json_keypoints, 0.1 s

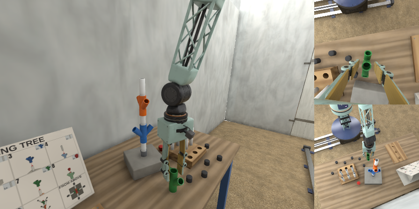R 797 59 97, 0 0 -100, 31 95 0, 61. Camera 511 494 534, 63 -73 -27, -75 -66 1
{"arm": {"points": [797.1, 58.9, 216.6, 784.2, 20.6, 96.6, 809.1, 97.2, 96.5]}}

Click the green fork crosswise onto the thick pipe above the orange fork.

{"arm": {"points": [796.4, 58.8, 214.5, 784.0, 20.5, 94.5, 808.9, 97.0, 94.5]}}
